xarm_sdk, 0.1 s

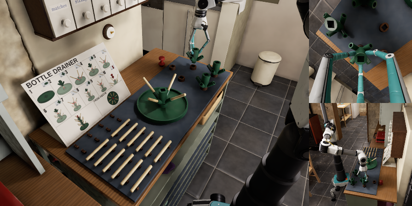R 357 -672 132, 0 0 -100, 100 -7 0, 35, tips 0 -23 198, 21 12 199, -21 13 199. Camera 333 480 723, 17 -73 -66, -97 -23 0
arm.set_servo_cartesian([356.8, -672.3, 132.0, -179.9, -0.1, 86.1])
arm.set_gripper_position(169)
arm.move_thumb(0.0, -22.6, 198.4)
arm.move_index(20.5, 12.0, 199.3)
arm.move_middle(-21.1, 13.1, 198.9)

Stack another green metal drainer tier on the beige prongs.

arm.set_servo_cartesian([360.6, -658.8, 155.3, -179.9, -0.1, 84.1])
arm.set_gripper_position(97)
arm.move_thumb(0.0, -3.3, 192.4)
arm.move_index(-5.7, -3.8, 188.3)
arm.move_middle(3.7, -2.1, 189.4)
